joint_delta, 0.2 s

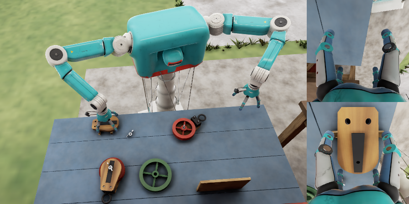R joints 50 102 -82 128 79 -54 -81, 279 -452 857, -1 0 -100, -53 85 1, 126, tips 0 -73 123, 73 0 123, 0 73 123, -73 0 123. L joints 77 77 -85 113 -88 72 -92, 416 339 928, -1 -1 -100, -79 -61 1, 126, tips 0 72 123, 72 0 123, 0 -72 123, -72 0 123. Torso joints 462. Base. Camera 975 -325 1944, -57 13 -81, 28 96 -4

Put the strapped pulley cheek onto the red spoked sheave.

R494492497495489506506500t500499500i500500500m500500501r501500500 Li500500500m500500500r500500500 B500500500
